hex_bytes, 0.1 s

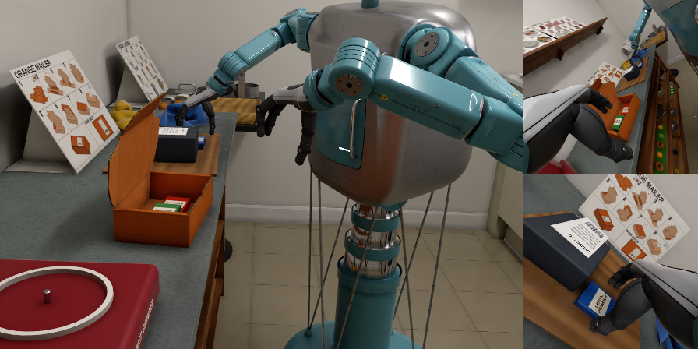R -181 459 1676, -1 100 0, -100 -1 1, 74, tips 15 2 124, 21 91 126, 4 91 125. L 47 282 964, -20 95 23, 63 31 -72, 80, tips 15 0 124, 21 -95 125, 4 -94 125. Base. Camera 1317, 1 33 94, 100 -4 0

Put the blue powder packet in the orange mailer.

8077F585A8008008003A48008008008008008008008008008008008008008008002BF800800800800800800800800800800800800
